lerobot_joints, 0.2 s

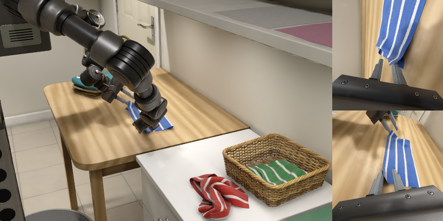R joints 56 51 -113 92 -2 19 -165, 437 -203 41, 14 81 -57, 90 13 41, 26. L joints 61 11 -125 102 -9 -84 38, 466 51 44, 76 -5 -65, -64 10 -76, 26. Torso joints 864. Camera -36 -1467 691, 37 83 -40, 91 -42 -2
{"right_j1.pos": 56.4, "right_j2.pos": 50.5, "right_j3.pos": -113.2, "right_j4.pos": 91.7, "right_j5.pos": -1.9, "right_j6.pos": 18.5, "right_j7.pos": -165.4, "right_grip.pos": 24, "left_j1.pos": 60.6, "left_j2.pos": 11.1, "left_j3.pos": -125.4, "left_j4.pos": 102.2, "left_j5.pos": -9.1, "left_j6.pos": -84.5, "left_j7.pos": 37.9, "left_grip.pos": 24, "t1.pos": 864.1}

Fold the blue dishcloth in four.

{"right_j1.pos": 58.0, "right_j2.pos": 53.5, "right_j3.pos": -113.1, "right_j4.pos": 94.7, "right_j5.pos": -3.5, "right_j6.pos": 17.7, "right_j7.pos": -163.6, "right_grip.pos": 24, "left_j1.pos": 62.1, "left_j2.pos": 13.1, "left_j3.pos": -125.4, "left_j4.pos": 107.5, "left_j5.pos": -8.6, "left_j6.pos": -83.9, "left_j7.pos": 38.7, "left_grip.pos": 24, "t1.pos": 864.2}
